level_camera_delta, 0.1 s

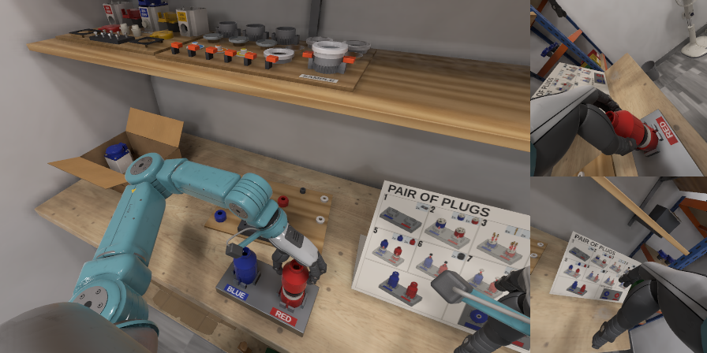R 266 326 122, 1 99 14, 80 -10 60, 96, tips 15 -12 123, 21 106 124, 4 106 125. L 66 525 288, 0 100 0, -96 0 28, 51, tips 16 -13 124, 20 -79 126, 4 -79 125. Base. Camera 668, 0 65 76, 100 0 0

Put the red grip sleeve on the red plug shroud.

R500500500 L500503500500500500485t501479497i500513498m501508498 B500500500
